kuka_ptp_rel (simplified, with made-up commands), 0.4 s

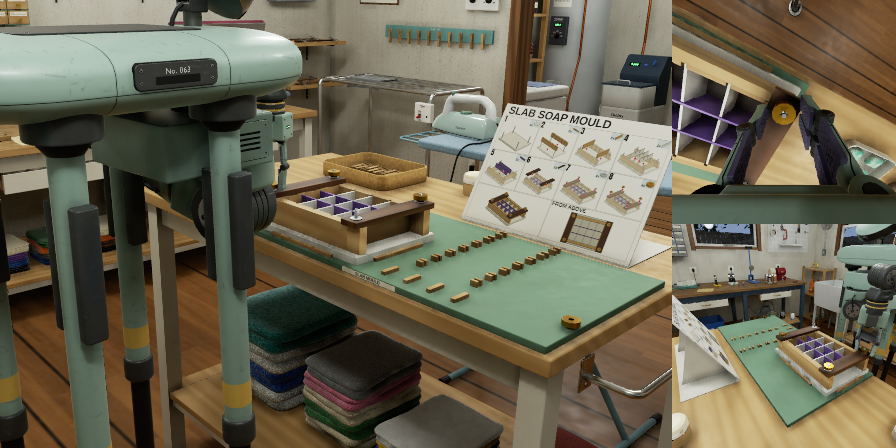R joints -103 107 64 123 61 102 133, 505 211 962, 0 0 -100, -35 93 0, 40. Torso joints 585. Base. Camera -531 -917 1354, 71 64 -31, 67 -74 1

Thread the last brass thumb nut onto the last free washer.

PTP_REL {A1 0.36, A2 0.64, A3 -0.99, A4 -0.73, A5 -0.99, A6 0.68, A7 -0.22}
GRIP(40.0)
